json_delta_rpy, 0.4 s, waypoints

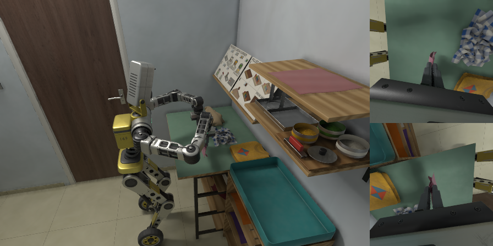R 440 -133 962, 0 0 -100, -100 0 0, 7. L 444 87 962, 1 0 -100, 100 -1 1, 2. Base. Camera 158 -1208 1826, 12 84 -53, 98 -17 -5

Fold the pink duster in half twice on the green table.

{"right": {"position": {"x": -7.5, "y": -0.6, "z": -5.2}, "rotation": {"roll": -0.1, "pitch": 0.3, "yaw": 0.0}}, "left": {"position": {"x": -7.3, "y": 0.5, "z": -4.9}, "rotation": {"roll": 0.1, "pitch": 0.3, "yaw": 0.1}, "grip": 0.00}, "base": {"forward": 0.1, "left": -0.1, "turn_left": 0.0}}
